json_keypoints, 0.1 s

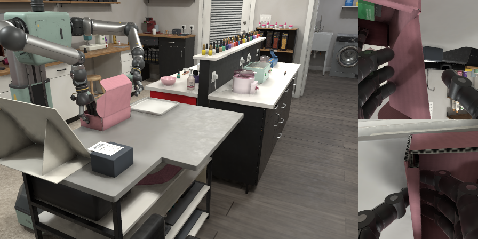R 491 -153 43, 17 0 -99, 0 100 0, 4, tips 0 -14 144, 23 8 146, 0 8 146, -23 7 145. L 595 53 144, 28 -81 -52, 95 32 1, 56, tips 0 38 145, 23 -36 147, 0 -36 147, -23 -34 146. Base. Camera 1508 -1204 588, -41 84 -36, 90 44 1
{"right": {"points": [470.1, -152.8, 160.7, 490.6, -164.4, 42.5, 490.6, -140.8, 42.5], "thumb": [0.0, -13.6, 144.2], "index": [23.0, 8.5, 146.1], "middle": [0.0, 7.7, 145.8], "ring": [-23.0, 7.1, 145.1]}, "left": {"points": [561.3, 149.6, 206.4, 630.9, 65.1, 144.1, 558.5, 40.7, 143.3], "thumb": [0.0, 37.6, 144.9], "index": [23.0, -36.0, 146.7], "middle": [0.0, -36.4, 146.9], "ring": [-23.0, -34.1, 146.1]}, "base": [0.0, 0.0, 0.000]}

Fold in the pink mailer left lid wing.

{"right": {"points": [469.4, -152.7, 154.0, 489.3, -162.5, 35.7, 489.2, -142.5, 35.7], "thumb": [0.0, 8.1, 133.8], "index": [23.0, -2.4, 141.9], "middle": [0.0, -2.5, 141.6], "ring": [-23.0, -1.9, 141.1]}, "left": {"points": [546.5, 162.2, 206.5, 624.5, 85.4, 144.2, 555.1, 53.5, 143.5], "thumb": [0.0, 38.4, 144.9], "index": [23.0, -35.9, 146.7], "middle": [0.0, -36.1, 146.9], "ring": [-23.0, -33.3, 146.2]}, "base": [0.1, 0.2, 0.000]}
